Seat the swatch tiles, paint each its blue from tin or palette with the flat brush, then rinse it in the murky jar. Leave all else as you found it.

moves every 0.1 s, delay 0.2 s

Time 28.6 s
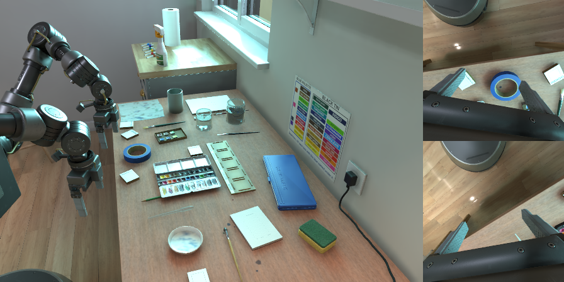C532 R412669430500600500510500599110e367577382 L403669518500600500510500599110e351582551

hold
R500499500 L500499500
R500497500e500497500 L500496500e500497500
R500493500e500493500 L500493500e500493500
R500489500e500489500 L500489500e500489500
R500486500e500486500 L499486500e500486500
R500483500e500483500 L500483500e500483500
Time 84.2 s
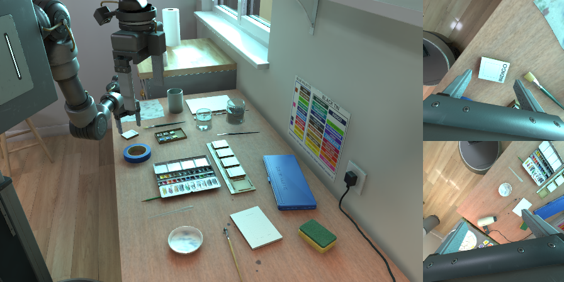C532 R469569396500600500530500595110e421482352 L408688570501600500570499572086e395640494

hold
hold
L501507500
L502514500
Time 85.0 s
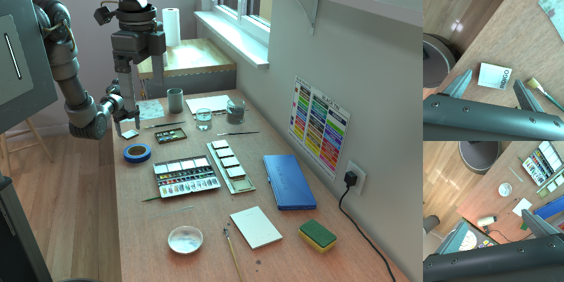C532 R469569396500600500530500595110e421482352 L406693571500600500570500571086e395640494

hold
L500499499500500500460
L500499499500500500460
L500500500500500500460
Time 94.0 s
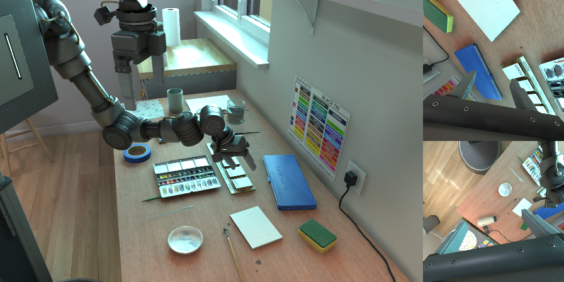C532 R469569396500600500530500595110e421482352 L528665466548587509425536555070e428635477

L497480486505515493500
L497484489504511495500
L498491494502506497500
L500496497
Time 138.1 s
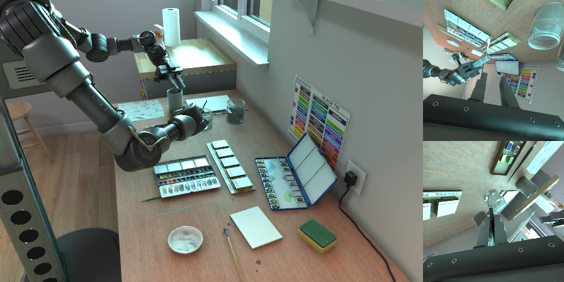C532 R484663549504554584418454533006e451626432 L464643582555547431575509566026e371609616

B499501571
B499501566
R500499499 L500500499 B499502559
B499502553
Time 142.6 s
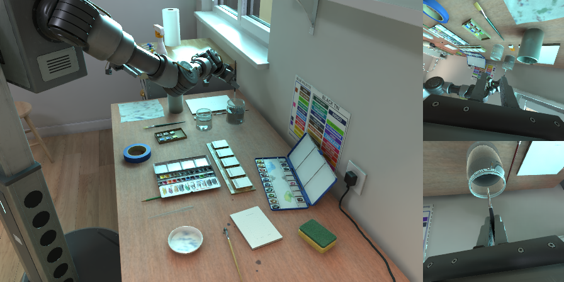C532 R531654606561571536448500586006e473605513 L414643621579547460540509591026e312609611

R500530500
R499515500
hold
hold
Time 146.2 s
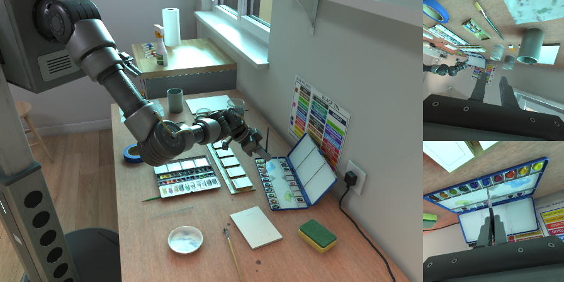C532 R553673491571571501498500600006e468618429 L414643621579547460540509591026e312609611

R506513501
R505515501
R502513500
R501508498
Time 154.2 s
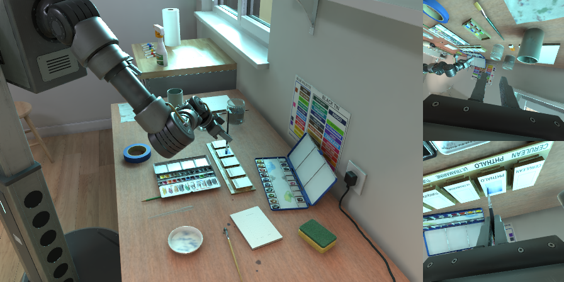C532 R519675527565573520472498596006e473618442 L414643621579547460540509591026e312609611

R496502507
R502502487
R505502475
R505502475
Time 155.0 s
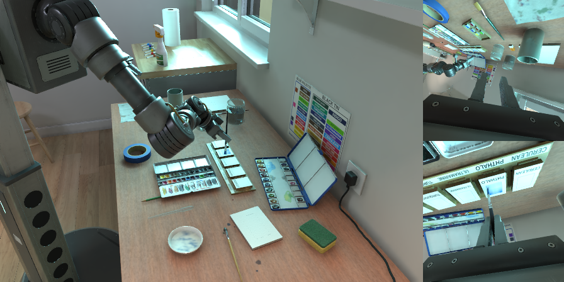C532 R518675527565573520472498596006e473618441 L414643621579547460540509591026e312609611

R496502506
R502502487
R505502475
R505502475
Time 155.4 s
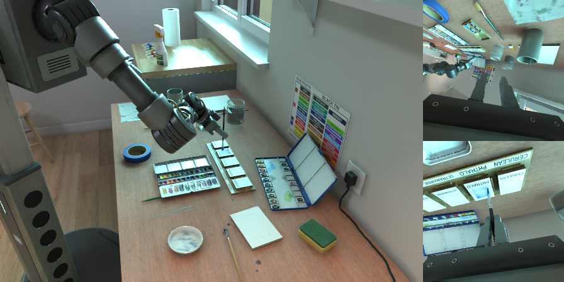C532 R515675534566573519473499596006e474619448 L414643621579547460540509591026e312609611

R500502492
R495502511
R492502523
R492502523
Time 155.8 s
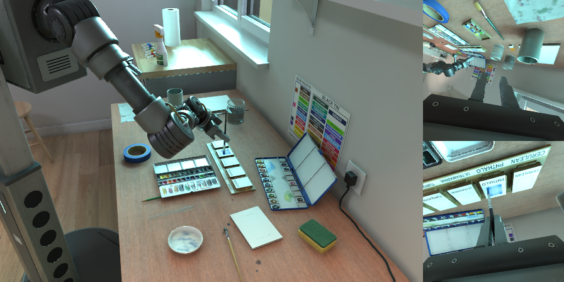C532 R517675527565573520472498596006e473618441 L414643621579547460540509591026e312609611

R496502506
R502502487e500497486
R505502475e499494476
R506502475e499494478
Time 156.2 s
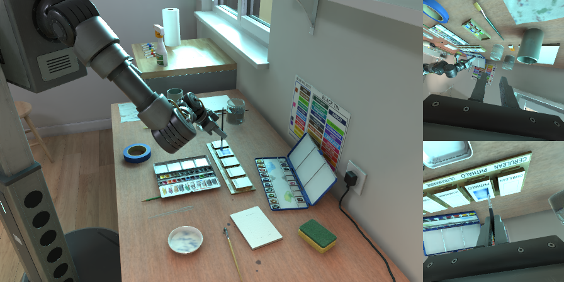C532 R514675534566573519473499596006e474619448 L414643621579547460540509591026e312609611

R501502492
R496502510
R492502522
R493502521
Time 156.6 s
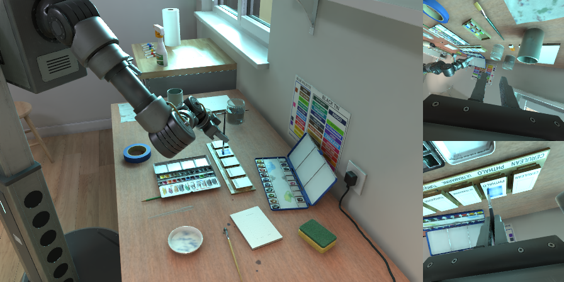C532 R516675526565573520472498596006e474618441 L414643621579547460540509591026e312609611

R496502513
R498502505
hold
hold
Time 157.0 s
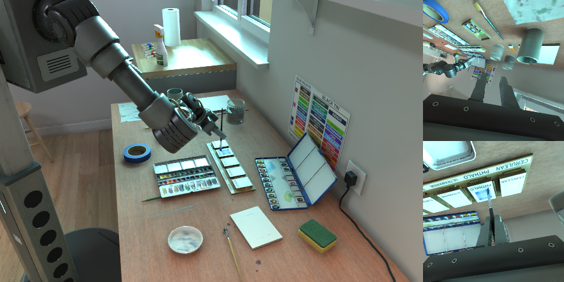C532 R513675533566573519473500596006e475619448 L414643621579547460540509591026e312609611

hold
R500492501
R501481505500499501500
R505472520500497501500
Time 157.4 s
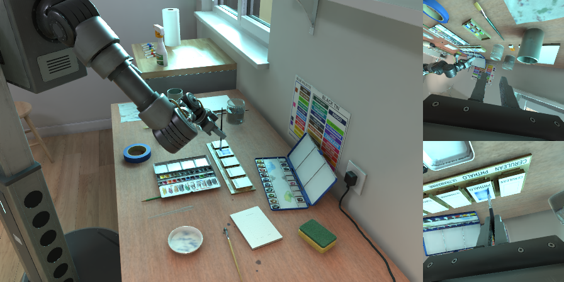C532 R513675534566573519472499596006e475619448 L414643621579547460540509591026e312609611

R507473536499495500500
R509475549499493500500
R510480554499491500500
R511482555499489500500
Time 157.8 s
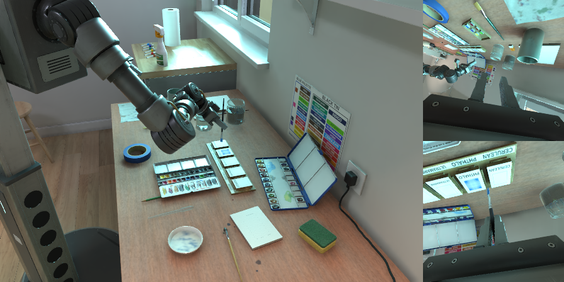C532 R515666541564574522469499595006e473621452 L414643621579547460540509591026e312609611

R511481555500487500500
R511481554501485500500
R511481554501484499500e500493543
R513481554501485498500
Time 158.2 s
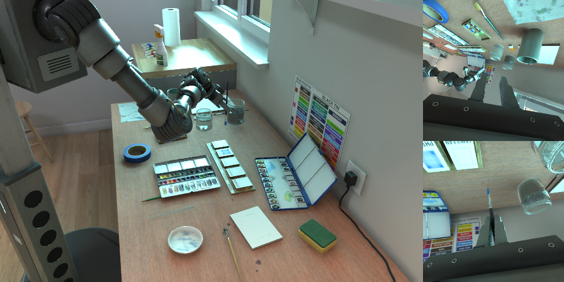C532 R520658563560574530455501589006e469625472 L414643621579547460540509591026e312609611

R514482555501485498500
R513487555502487499500
R512491552502489499500
R509497542502493499500
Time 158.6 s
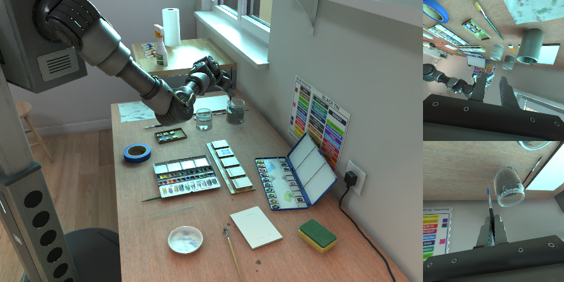C532 R525651586554573543437501578006e470620490 L414643621579547460540509591026e312609611

R507500529501496499500
R504501515
hold
hold
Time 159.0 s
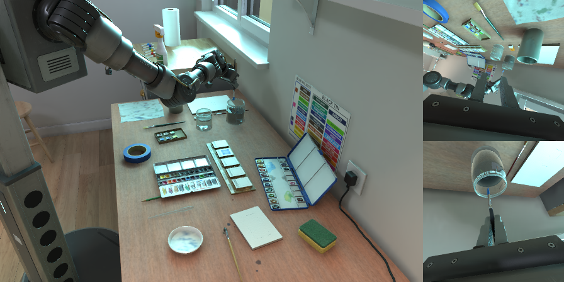C532 R529649602549572550429500570006e472612505 L414643621579547460540509591026e312609611

hold
hold
R503509503
R505519506
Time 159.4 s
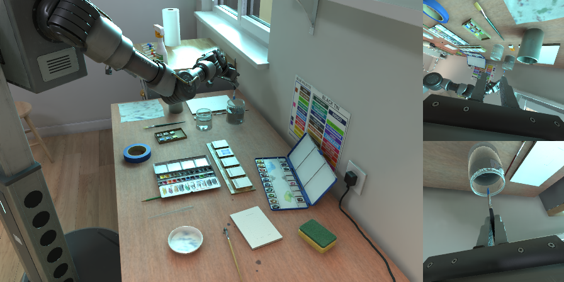C532 R529649605549571550428500570006e472611506 L414643621579547460540509591026e312609611

R503533508
R500541507
R498538504
R498528503
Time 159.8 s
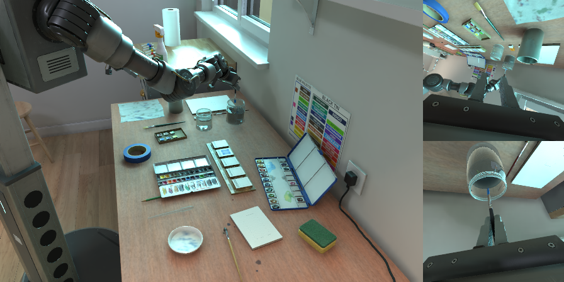C532 R531656607549571550428500570006e471610509 L414643621579547460540509591026e312609611

R503518505
R508512505
R510505498
R508502490
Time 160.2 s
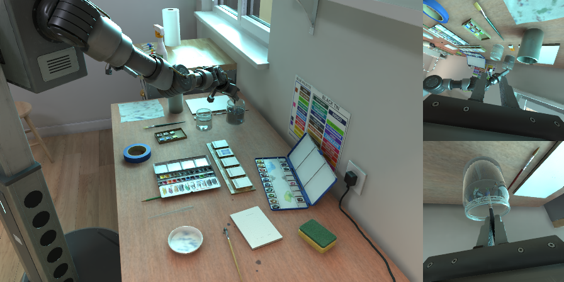C532 R531669609549571550428500570006e468607516 L414643621579547460540509591026e312609611

R501501485
R493499486
R486500494
R485499504
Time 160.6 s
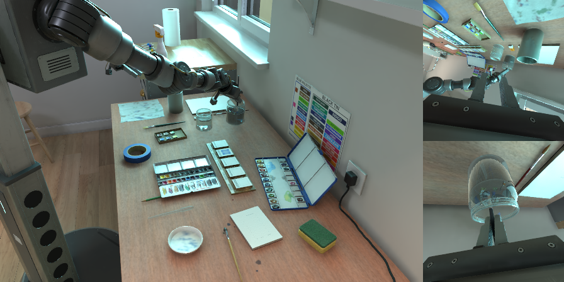C532 R534671606549571550428500570006e469607515 L414643621579547460540509591026e312609611

R490500513
R498500516
R508500512
R515499505
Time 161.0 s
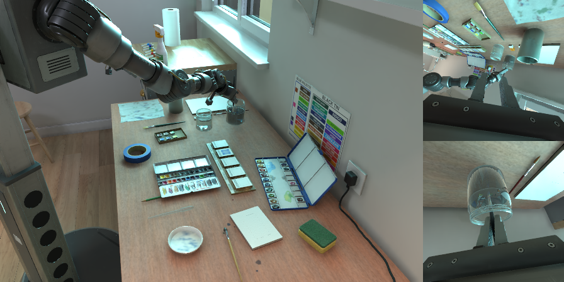C532 R529671607549571550428500570006e467611512 L414643621579547460540509591026e312609611

R514499495
R509499488
R501501484
R493500487
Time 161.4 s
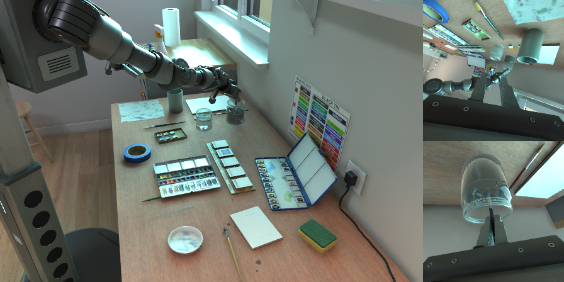C532 R533670609549571550428500570006e468604519 L414643621579547460540509591026e312609611

R486500495
R485500504
R490500512
R498500515
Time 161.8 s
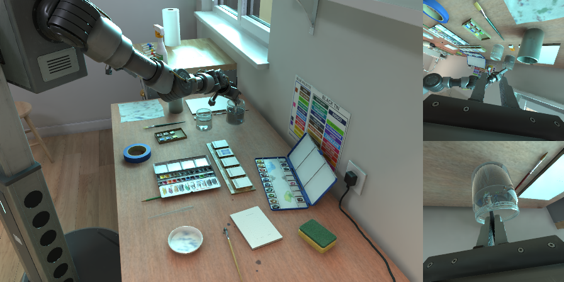C532 R531671604549571550428500570006e468611511 L414643621579547460540509591026e312609611

R508499513
R514499507
R511499502
hold
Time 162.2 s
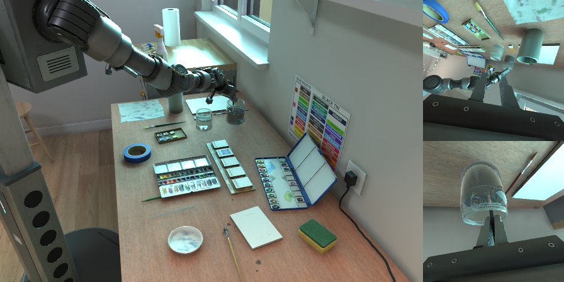C532 R530671610549571550428500570006e467607517 L414643621579547460540509591026e312609611

hold
hold
R500500500
hold
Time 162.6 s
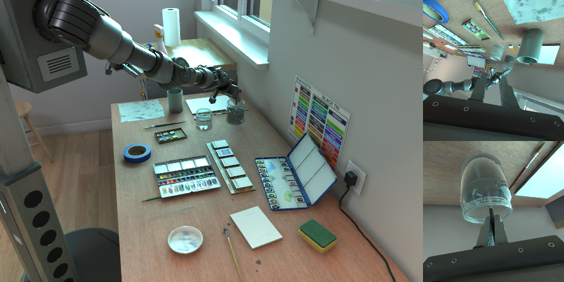C532 R533671610549571550428500570006e467604521 L414643621579547460540509591026e312609611

hold
R499489499
R499477497e510510479
R498462494e514511473
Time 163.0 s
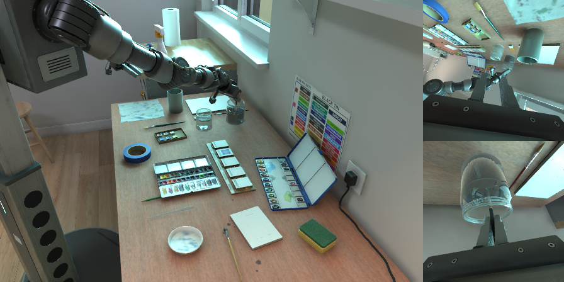C532 R533671610549571550428500570006e467604521 L414643621579547460540509591026e312609611

R497453492
R492454483
R488462473500501499500
R482482461500502498500
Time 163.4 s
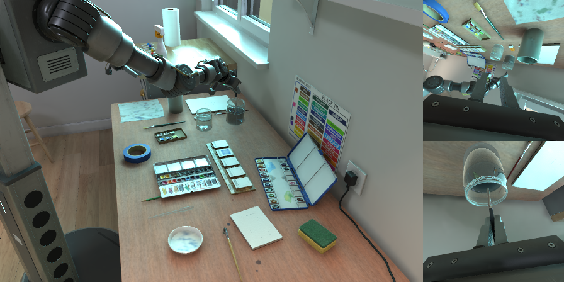C532 R532657608549571550429500570006e472608511 L414643621579547460540509591026e312609611

R479497452500503498500
R478507448500504499500
R479509447500505499500
R479511447499505498500
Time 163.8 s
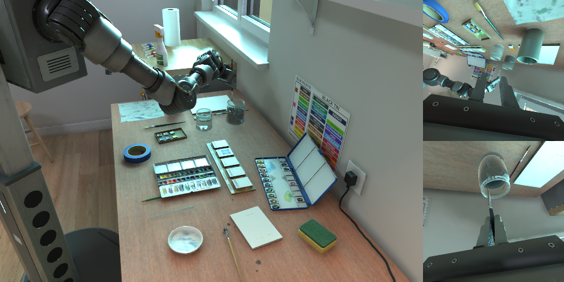C532 R525648594552570549430502572006e472618494 L414643621579547460540509591026e312609611

R480511447499504498500e500508444
R480512447500503498500
R481513447500503498500
R481516446500503499500
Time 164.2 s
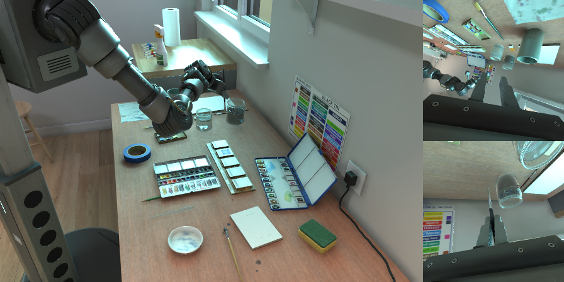C532 R517651575556569545434504575006e470624472 L414643621579547460540509591026e312609611

R481516447499503500500
R480516448499503501500
R480515448499503502500
R479515448499503504500e504482457
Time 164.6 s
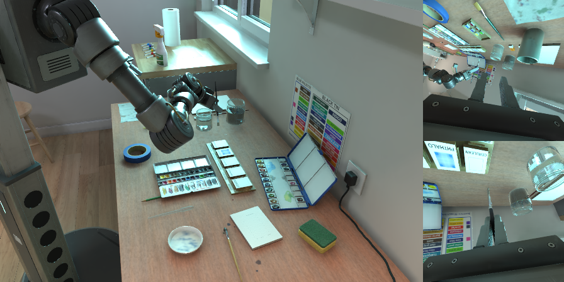C532 R508657551559568543438505578006e472621450 L414643621579547460540509591026e312609611

R478515448498503505500
R478514449498504505500
R477514449498504505500
R477514448497505505500
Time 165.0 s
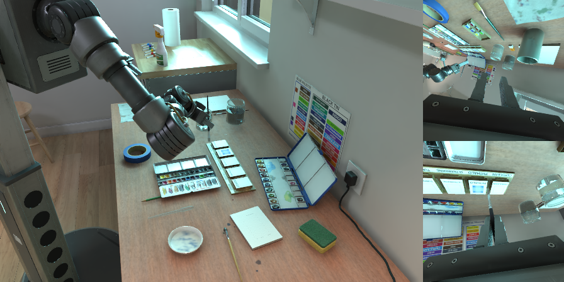C532 R499663529557572539441503581006e474614431 L414643621579547460540509591026e312609611

R477514448497505506500
R478514449497506506500e493484472
R479513451497506506500e494484475
R483511461498505505500e494488481
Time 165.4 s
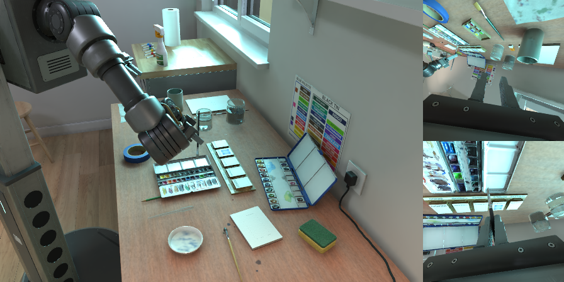C532 R490668511554577534445501584006e471608418 L414643621579547460540509591026e312609611

R488508472498504503500e495492486
R494504486e497497493
Re499498498
hold
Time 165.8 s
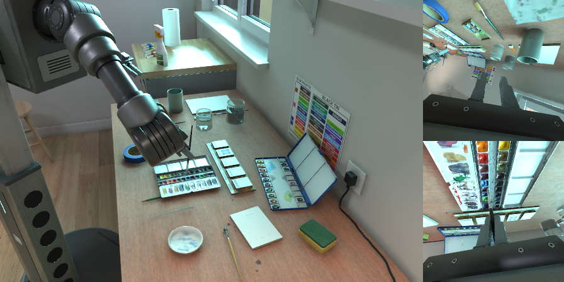C532 R482673492550582528452500588006e469602409 L414643621579547460540509591026e312609611

R500500501500500500500
R500500500
R502503502
R504509505
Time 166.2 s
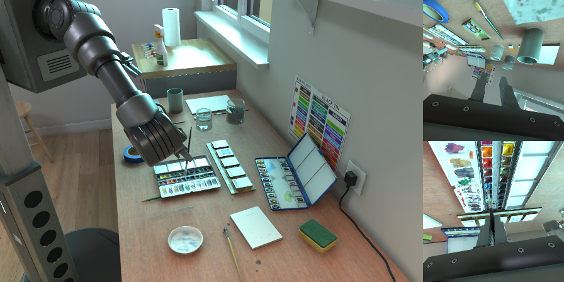C532 R482673491550582527452500588006e468602409 L414643621579547460540509591026e312609611

R505514507
R503515505
R501511501
R500504498
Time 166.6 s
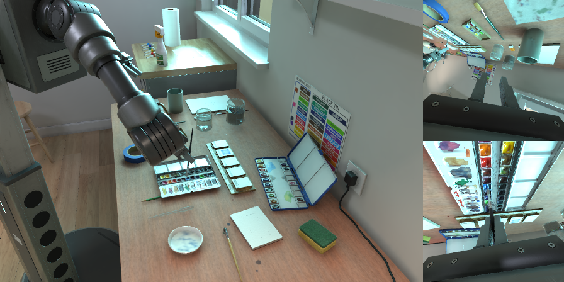C532 R483676492551582527453500588006e469603411 L414643621579547460540509591026e312609611

R501502496
R503502495
hold
R501502499
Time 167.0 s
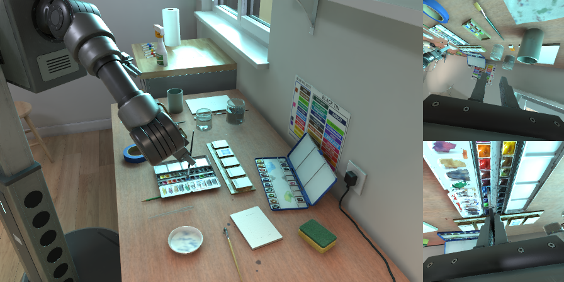C532 R483679493550582527452500588006e470603411 L414643621579547460540509591026e312609611

R498502502499500500500
R497502504
hold
R500502500
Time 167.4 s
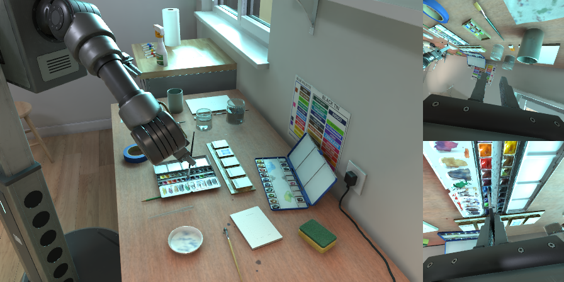C532 R484679492550582527453500588006e470602411 L414643621579547460540509591026e312609611

R501502497
R502502494
R502502495
R501502499
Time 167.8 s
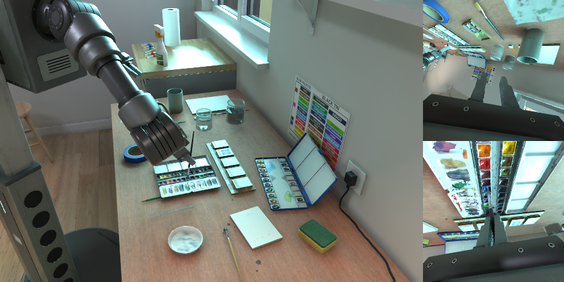C532 R483679493550582527453500588006e470602411 L414643621579547460540509591026e312609611

R499502502
R498502504
R497502505
hold
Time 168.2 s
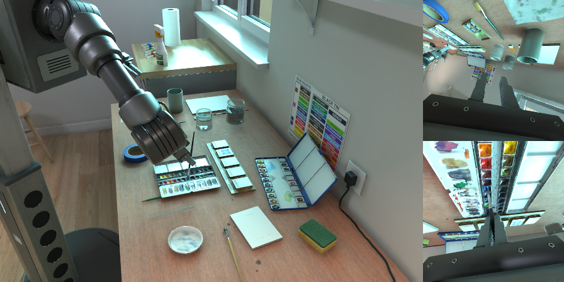C532 R484679492550582527453500588006e470602411 L414643621579547460540509591026e312609611

hold
hold
R499502500
R500502499
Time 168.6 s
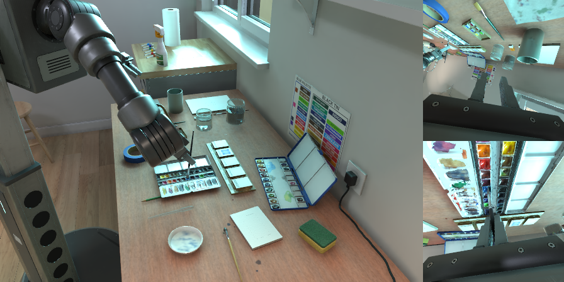C532 R483679493551582526453501588006e469604412 L414643621579547460540509591026e312609611

R501502498
R501502497
R502502495
R503502494
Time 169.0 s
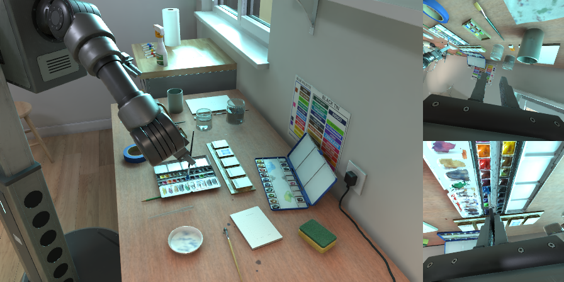C532 R483679493550582527453500588006e470603411 L414643621579547460540509591026e312609611

R502502497
R499502501
R498502504
R497502505
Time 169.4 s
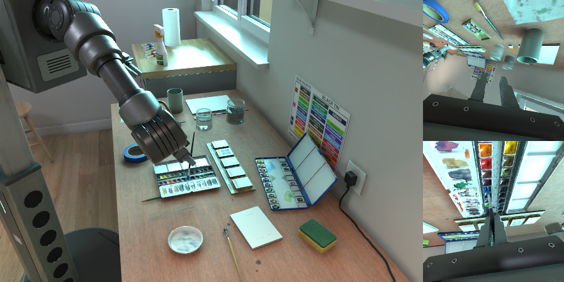C532 R484679492550582528452499588006e471601410 L414643621579547460540509591026e311609611

R499502502
R501502498
R502502495
R503502494
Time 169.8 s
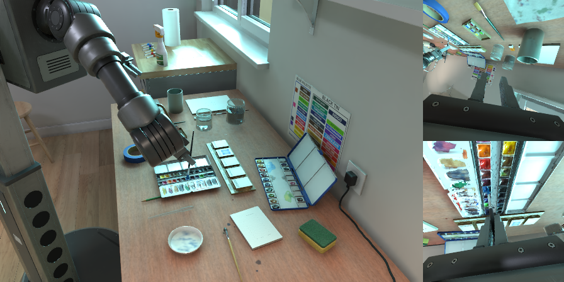C532 R483679493550582526453501588006e469604411 L414643621579547460540509591026e312609611

R501502497
R499502501
R498502504
R497502505
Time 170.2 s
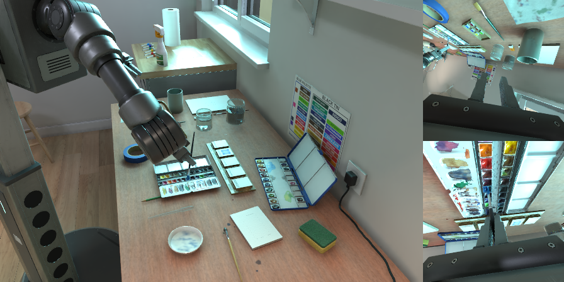C532 R484679492550582528452499588006e470601410 L414643621579547460540509591026e312609611

hold
hold
hold
R499491502
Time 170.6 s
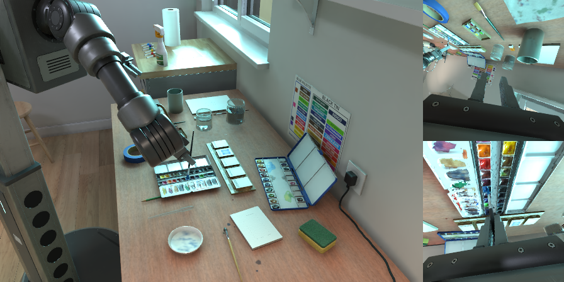C532 R483679493550582526453501588006e469604411 L414643621579547460540509591026e312609611

R501482505
R510478519502502499500
R519480534503504497500
R525486545503504497500e506517526
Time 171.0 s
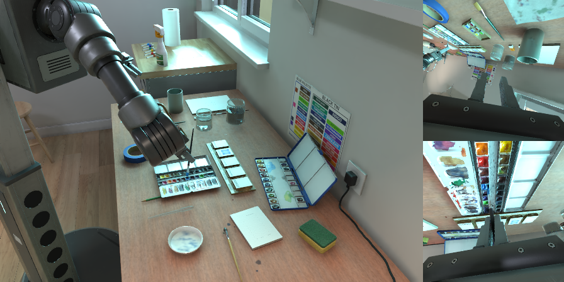C532 R483677494550582527453500588006e470603411 L414643621579547460540509591026e312609611

R528490548503504498500e499521527
R529493549503504498500
R526495548502504499500
R525496548501505498500
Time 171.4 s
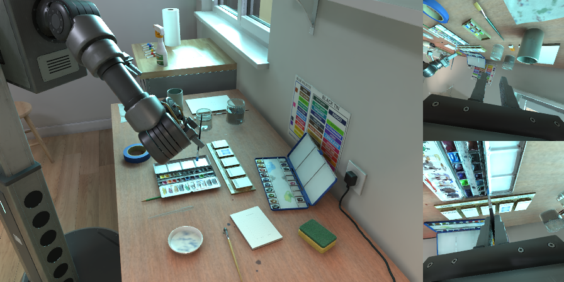C532 R491670508554580527457499590006e472609421 L414643621579547460540509591026e311609611

R524498549500506497500
R524501550500506495500
R521506547500506495500
R518506537500506494500
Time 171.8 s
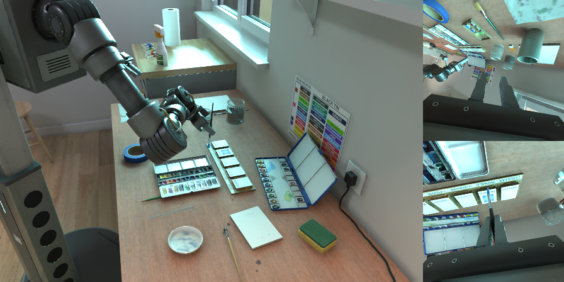C532 R502668527558577525463497593006e470620439 L414643621579547460540509591026e312609611

R511505525501504495500
R506502511
hold
hold
